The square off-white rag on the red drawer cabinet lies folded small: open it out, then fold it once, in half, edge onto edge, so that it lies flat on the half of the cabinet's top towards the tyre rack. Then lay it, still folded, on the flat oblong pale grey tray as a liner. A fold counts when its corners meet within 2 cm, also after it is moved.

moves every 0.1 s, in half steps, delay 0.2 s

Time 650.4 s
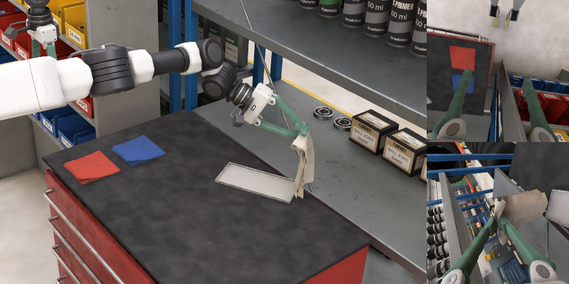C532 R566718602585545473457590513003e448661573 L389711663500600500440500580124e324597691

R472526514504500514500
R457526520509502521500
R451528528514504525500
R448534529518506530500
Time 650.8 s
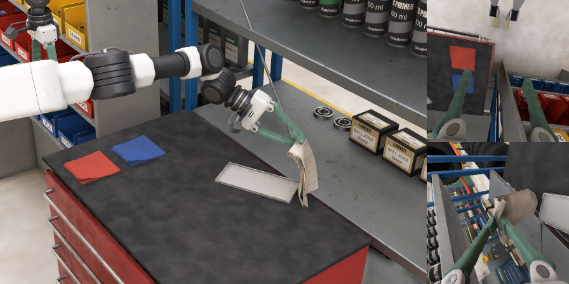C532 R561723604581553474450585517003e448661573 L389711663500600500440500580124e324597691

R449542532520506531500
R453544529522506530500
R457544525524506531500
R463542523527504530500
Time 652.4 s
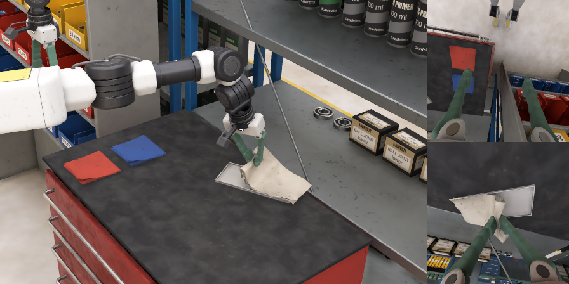C532 R536748619526594522412513546003e448668576 L389711663500600500440500580124e324597691

hold
hold
hold
R492504502500498504500
R486504506501496510500
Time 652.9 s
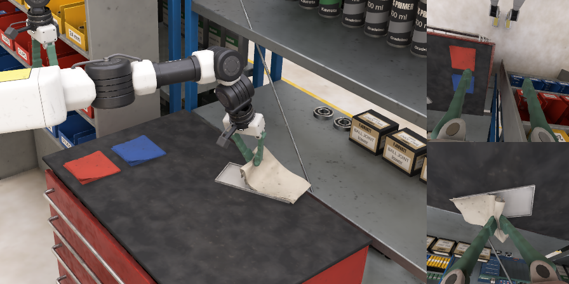C532 R536748619526594522412513546003e448668577 L389711663500600500440500580124e324597691

R480502512502496513500
R474504511503496515500
R477512508504496514500
R487518502501498510500
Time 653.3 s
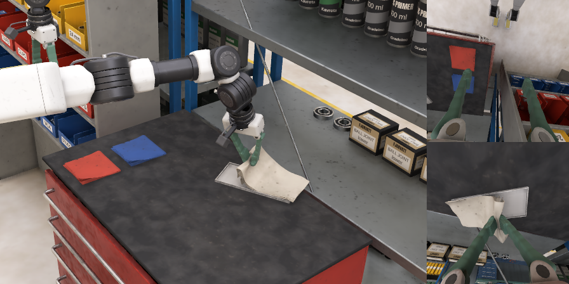C532 R532749621517596524410505544003e446669581 L389711663500600500440500580124e324597691

R498520499503498504500
R508520498504498500500
R515518492505500498500
R516518491506500497500
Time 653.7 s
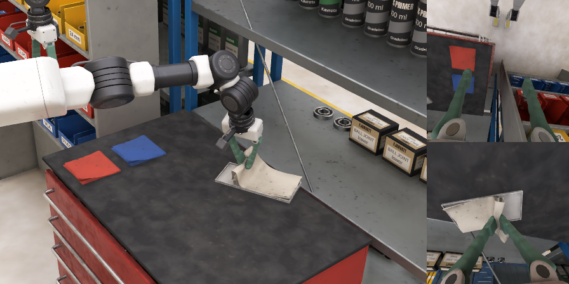C532 R531753621512596526409500543003e446671580 L389711663500600500440500580124e324597691

R514518494506500497500
R510520494506500497500
R505520498
R505516498
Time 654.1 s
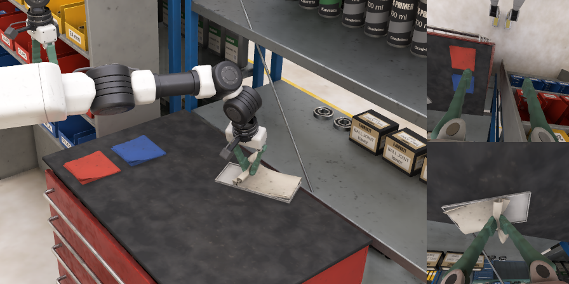C532 R533757619514594530409500543003e447675578 L389711663500600500440500580124e324597691

R502508501
hold
hold
hold
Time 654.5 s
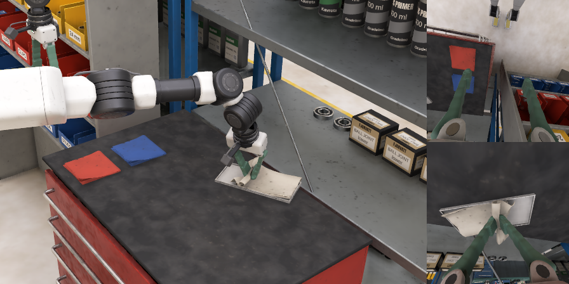C532 R534759619514594531410500543003e447676578 L389711663500600500440500580124e324597691

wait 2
R500494500498502499500e502490492
R500484500497502496500e506478485
R501472498495504493500e507468479
R500464496490504490500
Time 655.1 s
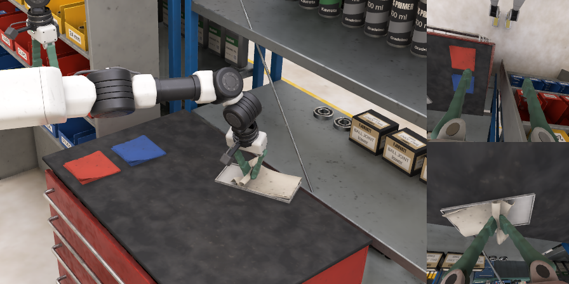C532 R534757619516594530410502543003e448674576 L389711663500600500440500580124e324597691

R506454492483506484500
R513452489479508480500
R523452487477508476500
R526458485473506474500
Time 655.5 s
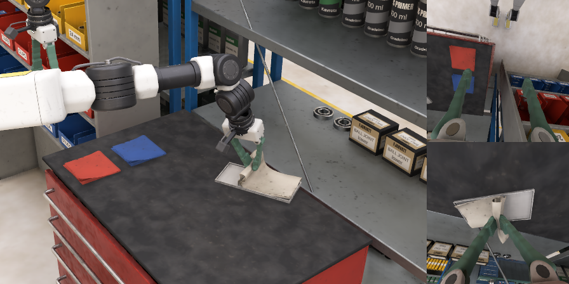C532 R536748618528594519413517546003e450665569 L389711663500600500440500580124e324597691

R527464487471504473500
R527466487472502471500
R530466487474502472500
R531466485474502472500
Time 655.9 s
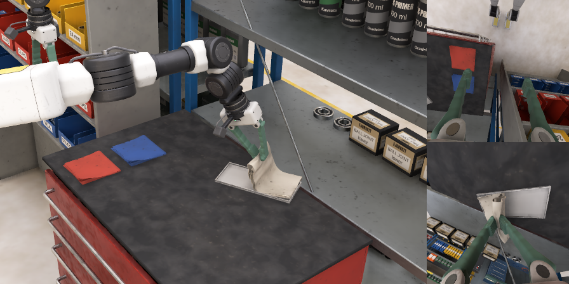C532 R541740615546589499420542543003e449660571 L389711663500600500440500580124e324597691

R534462484474502472500
R535458480475500471500
R540454481476498469500
R543452475478496470500
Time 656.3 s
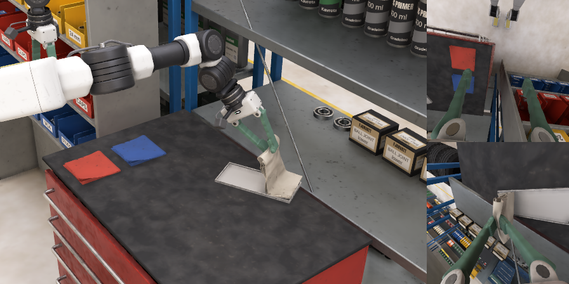C532 R548732611563576483431564534003e447659575 L389711663500600500440500580124e324597691

R545452475479496471500
R546454473482494474500
R544462474485496476500e506504480
R539468473489496478500e510510473
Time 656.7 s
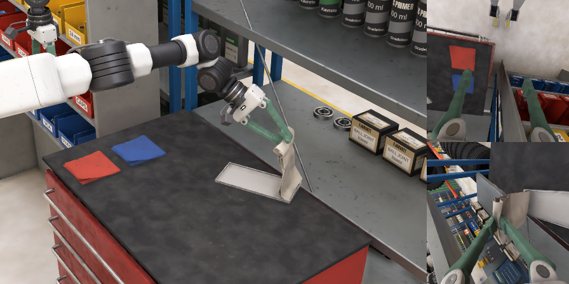C532 R558722606578558475446581520003e447657575 L389711663500600500440500580124e324597691

R534482475490498481500
R530486478493498483500
R520500484496500486500
R513498489499500490500
